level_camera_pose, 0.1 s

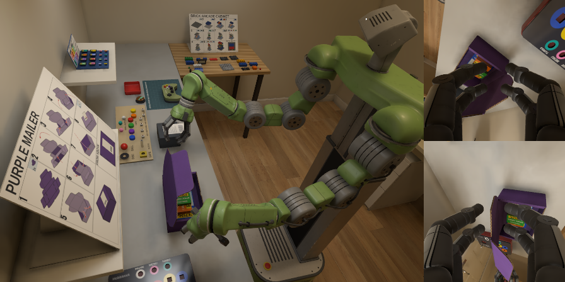R -82 763 821, -29 88 -38, 91 37 16, 30, tips 18 -23 147, 18 23 146, -18 23 147, -18 -24 147. L 33 794 447, -15 90 41, -65 22 -72, 26, tips 18 23 146, 18 -18 145, -18 -18 145, -18 18 145. Base. Camera 1767, 7 68 73, 99 -11 0
R480691455471588462591537516030t500500500i500500500m500500500r500500500 L508698362485590541435522428026t500500500i500500500m500500500r500500500 B500500500

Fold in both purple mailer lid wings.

R474692453491591459596519520030 L505697362483590540426515435030t500499500i500495502m500495502r500505502
